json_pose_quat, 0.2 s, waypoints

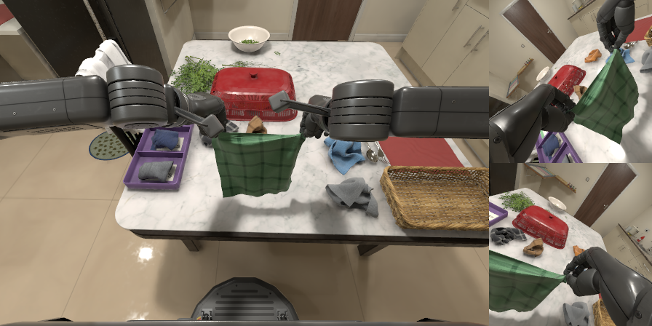R 427 -143 283, 15 5 -99, 97 -20 14, 0, tips 15 49 120, 23 59 126, 4 52 123, -13 51 122, -28 52 109. L 426 68 282, 12 -6 -99, -88 46 -14, 0, tips 14 -50 120, 25 -53 125, 3 -55 125, -13 -49 122, -28 -51 109. Base. Head 0 52. Camera 77 0 641, 60 0 -80, 0 -100 0
{"right": {"position": [0.427, -0.143, 0.283], "rotation": [0.029, 0.771, 0.631, 0.077], "gripper": 0.000, "thumb": [0.015, 0.049, 0.120], "index": [0.023, 0.059, 0.126], "middle": [0.004, 0.052, 0.123], "ring": [-0.013, 0.051, 0.122], "little": [-0.028, 0.052, 0.109]}, "left": {"position": [0.426, 0.068, 0.282], "rotation": [0.035, -0.515, 0.855, -0.059], "gripper": 0.000, "thumb": [0.014, -0.050, 0.120], "index": [0.025, -0.053, 0.125], "middle": [0.003, -0.055, 0.125], "ring": [-0.013, -0.049, 0.122], "little": [-0.028, -0.051, 0.109]}, "base": [0.000, 0.000, 0.000], "head": [0.001, 0.906]}

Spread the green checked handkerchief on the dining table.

{"right": {"position": [0.428, -0.143, 0.282], "rotation": [0.028, 0.771, 0.631, 0.076], "thumb": [0.019, 0.068, 0.110], "index": [0.020, 0.040, 0.118], "middle": [0.004, 0.048, 0.121], "little": [-0.028, 0.053, 0.109]}, "left": {"position": [0.427, 0.068, 0.281], "rotation": [0.035, -0.514, 0.855, -0.059], "thumb": [0.018, -0.070, 0.109], "index": [0.020, -0.038, 0.118], "middle": [0.004, -0.047, 0.121]}, "head": [-0.001, 0.904]}
